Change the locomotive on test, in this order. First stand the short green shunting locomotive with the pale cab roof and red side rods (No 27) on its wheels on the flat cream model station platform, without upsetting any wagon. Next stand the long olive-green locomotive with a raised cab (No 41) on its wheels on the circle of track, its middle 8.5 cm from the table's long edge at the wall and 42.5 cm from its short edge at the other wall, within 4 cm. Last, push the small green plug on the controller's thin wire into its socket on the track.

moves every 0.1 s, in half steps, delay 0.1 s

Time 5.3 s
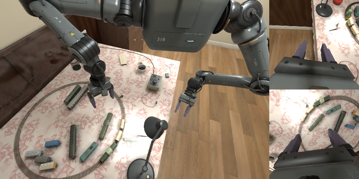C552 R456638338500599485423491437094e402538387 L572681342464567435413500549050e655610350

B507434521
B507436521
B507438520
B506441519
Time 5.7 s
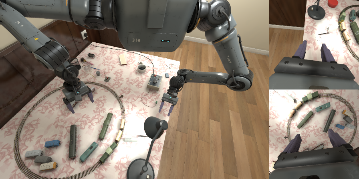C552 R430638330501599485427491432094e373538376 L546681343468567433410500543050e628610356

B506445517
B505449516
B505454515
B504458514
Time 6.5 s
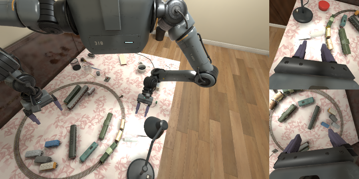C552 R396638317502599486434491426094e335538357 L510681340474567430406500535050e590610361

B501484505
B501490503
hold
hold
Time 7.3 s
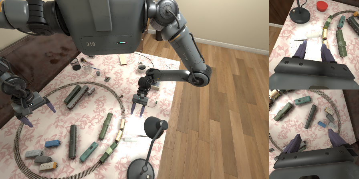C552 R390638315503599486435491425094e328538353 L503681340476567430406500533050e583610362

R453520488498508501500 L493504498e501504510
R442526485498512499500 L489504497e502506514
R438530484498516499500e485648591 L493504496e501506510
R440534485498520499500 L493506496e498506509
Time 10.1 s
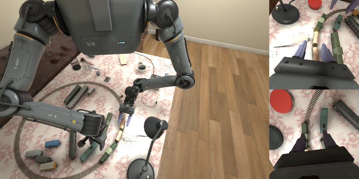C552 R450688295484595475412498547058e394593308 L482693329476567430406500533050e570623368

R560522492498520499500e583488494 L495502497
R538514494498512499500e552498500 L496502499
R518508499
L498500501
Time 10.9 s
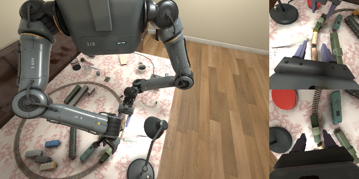C552 R464694293482595475420500560058e414591306 L481694328475567430406500533050e569623367

R484540488 L481534460501502502500
R485544490 L481538460501502502500
R490540492 L486534464500502500500
R493532496 L489526474
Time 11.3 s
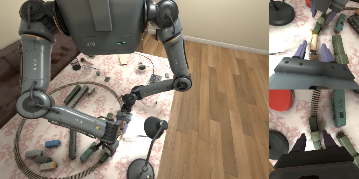C552 R461703290481595475421500561058e413595307 L477703319474567430406500535050e565624365

R499528498 L490524480
R500526500 L493526481
R500524500 L493524483
R500520500 L494520487
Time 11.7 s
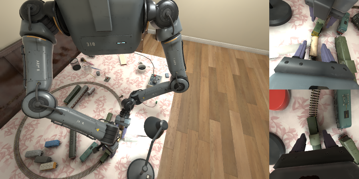C552 R461709290481595475421500561058e414598309 L475708315474567430406500535050e562625363

R498512501 L498510492
L499502498
hold
hold
R500502500500500500492 L499502498500500500492
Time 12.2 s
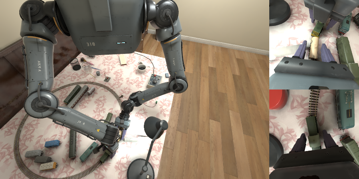C552 R461712290481595475420500561058e415599310 L474710313474567430406500535050e560626363

R499504502500498500460 L499504496500500500460
R499504502500498500460 L498504499500502500460
R498500501500500500460 L498502501500502500460
R500500500500500500460 L502500499500500500500
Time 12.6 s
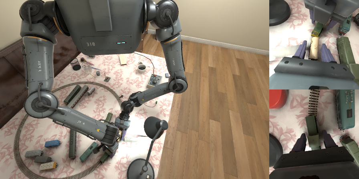C552 R460712290482595475420500560050e415599310 L474711313474567430407500536050e560626363

R500500500500500500463 L501500498500500500461
hold
L500500500
R500500500
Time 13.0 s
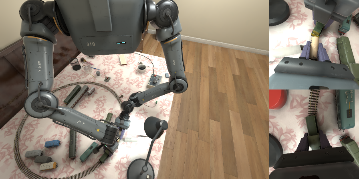C552 R460712290481595475420500560037e415599310 L474711313473567431407500536028e560626363

hold
hold
R500498500
R500494500
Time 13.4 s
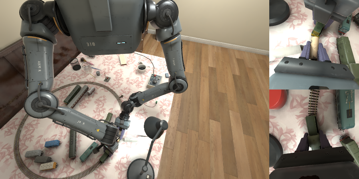C552 R460712290482595475420500560037e415599310 L474711313473567431407500536028e560626363

R500492500499504502500
R500492500499508502500
R502494499498506501500
R504496499496502501500
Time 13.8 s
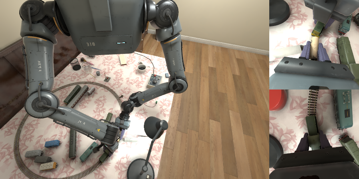C552 R460711291480595475422499562037e415599311 L474711313474567430406500535028e560626363

R504496499495500503500
R504498499491500506500
R504498501491500506500
R501498502493500506500
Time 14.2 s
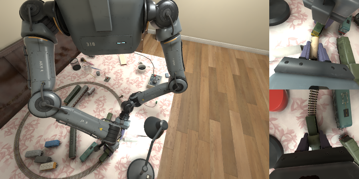C552 R460711290477593471422500563037e418600311 L474711313474567431407500536028e560626363

R498498499495500503500
hold
R497500497
R499500496
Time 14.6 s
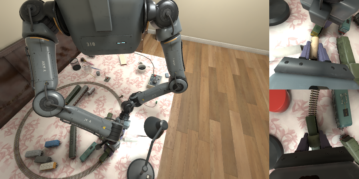C552 R460711290474591468422500563037e420601312 L474711313473567431407500536028e560626363

R499500496
hold
hold
hold
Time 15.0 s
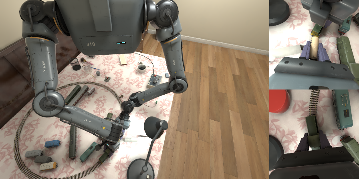C552 R460711290474591468422500563037e420601312 L474711313473567431407500536028e560626363

R496494486503500497500
R489486476509498494500 L499500498500500500524
R483462476512496491500
R480436487512494491500 L499500498
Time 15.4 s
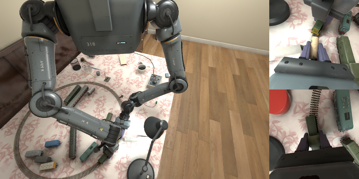C552 R459710287476593470422500562037e417599310 L474711313473567431407500536028e560626363

R470420504e438448469
R460416519504500499500e440450477
R450422530502506499500e443448480
R439432535500512500500e454434477
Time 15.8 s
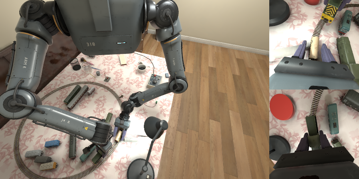C552 R453693288482595475420500560037e402588304 L474711313473567431407500536052e560626363

R425450545501520502500e458438482
R417470552501526502500e458448491 L501496502
R412486557501530502500e451470501 L506480513
R412494557502534501500e441492512 L511460526
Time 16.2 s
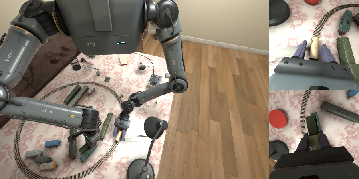C552 R437682297479595478429501571037e392575301 L474711313473567431407500536052e560626363

R414498556502534499500e432496518 L517444539
R412498557500534500500 L520434552
R412496557501534502500 L525440568
R412496557501534502500 L530452579
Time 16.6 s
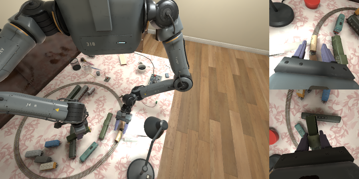C552 R417681310474595484450500586037e377574305 L478699321473567431407500536052e567623364

R412496557500534500500 L533460584500498500500
R412496557500534500500 L537464583e528504567
R414496556500534500500 L548466578500496500500e540498595
R416496556500534500500 L562468570500492500500e550484609
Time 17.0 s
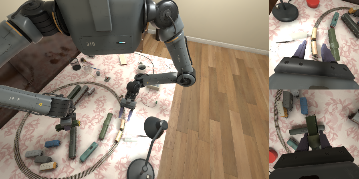C552 R398680322470595492474500597037e359573314 L485689339473567431407499536052e574623375

R414496556501534502500 L577472556502490499500e556468599
R414496556501532502500 L589478538501486498500e558456567
R421496552500530500500e419484605 L599482521504484499500e558446546
R426496547500530500500e426486611 L600486510504482499500e560438538
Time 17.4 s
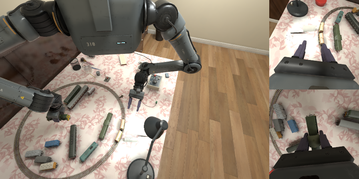C552 R379679335469595500500500600037e341569330 L501683352479569431404499528052e586616394

R442496538500524500500 L603490505504482499500
R461496523500514500500 L602490501504482499500
R482498509500506500500 L603490499506480498500
L602490501506480498500
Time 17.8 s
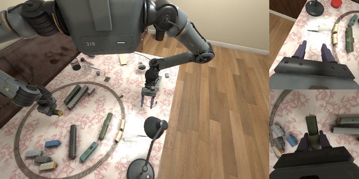C552 R366679344470595505518500598037e329566349 L524680353489571431401499515052e599601400

L601490504506482500500
L601490504506482500500
L596490503504482499500
L587492501504484499500
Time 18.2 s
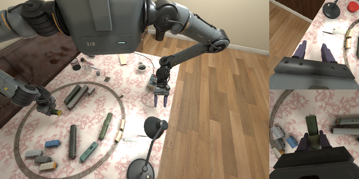C552 R365679344470595506518500598037e329565350 L547678354499575434400499500052e608584401

L566494501504488499500
L544496503504492499500
L521498503502496499500
hold
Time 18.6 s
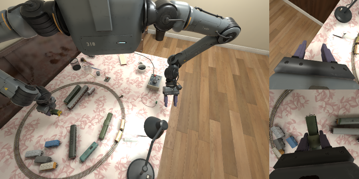C552 R365679344470595506518500598037e329565350 L562676355506577436400500491052e612572402

hold
hold
B499501498
B495504492
B489509484
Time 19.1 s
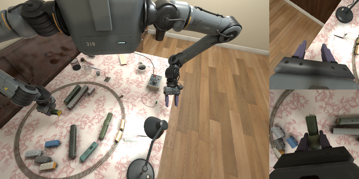C552 R365679344470595506518500598037e329565350 L563676354506577436400500490052e612571402

B483514475
B477518467
B472522459
B468526452
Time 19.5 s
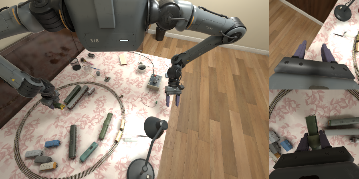C552 R366679359470595508526500597037e331565368 L564676355501577436400500498052e617571399

B463530445
B459534439
L501500502 B457537434
B454539430
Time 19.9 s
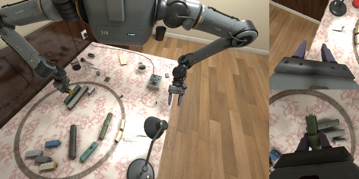C552 R373679394472595513541500591037e340565408 L568676357491577436401500514052e627571391

B451541426
B450543423
B449545421
B448545421
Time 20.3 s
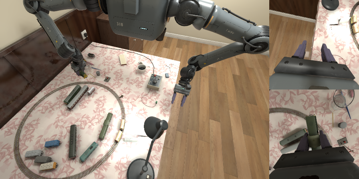C552 R392679438476595519561500579037e363565460 L573676358477577440407500536052e639571377

B448545421
B448545421
B450544423
B452542425
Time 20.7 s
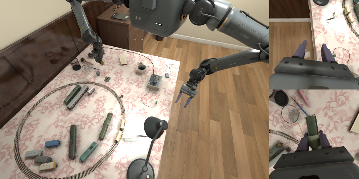C552 R423679479481595524579500562037e400565508 L579676357463577448419500558052e647571360

B454539429
B456537433
B459534439
B463530445
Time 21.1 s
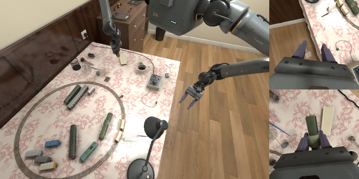C552 R459679509487595528590500543037e443565541 L584676355452577457434500575052e651571343

B468526451
B472523458
B477519466
B482514474
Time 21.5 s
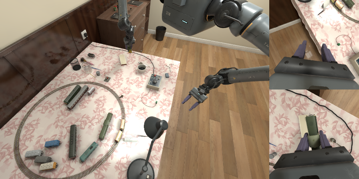C552 R488679524491595530596500528037e477565559 L587676353446577465446500584052e652571330

B488509482
B494504491
hold
hold
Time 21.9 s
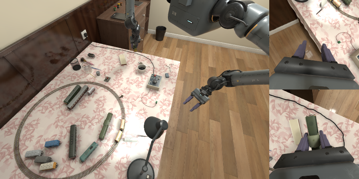C552 R499679529493595530597500523037e490565565 L588676352444577469451500587052e651571326

hold
hold
R481512497
R459528494e493514489
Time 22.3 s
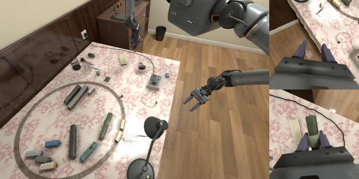C552 R499679529493595530597500523037e490565564 L588676352444577469451500587052e651571326

R442542491
R431552492
R425554489500502500500
R423554490
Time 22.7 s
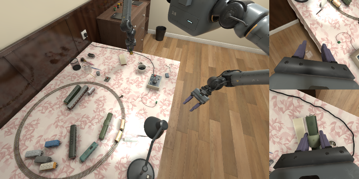C552 R487688527493595530597500523037e486569560 L588676352444577469451500587052e651571326

R427552489
R435546491
R455536494
R472528497
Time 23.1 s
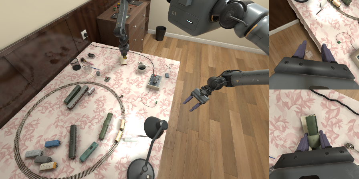C552 R471700525494595530598499522037e481575550 L588676352444577469451500587052e651571326

R487526499
R494522500
R498520499
R500520500e496510486
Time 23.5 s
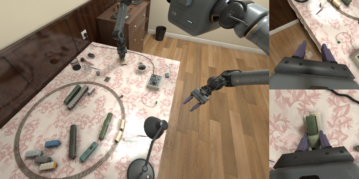C552 R467706525494595530598500522037e480579546 L588676352444577469451500587052e651571326

R500512500e495502491
hold
hold
hold
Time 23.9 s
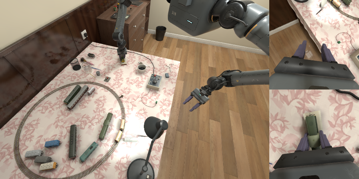C552 R467709524494595530598499522037e480580544 L588676352444577469451500587052e651571326

R501502502500500500521
hold
hold
hold
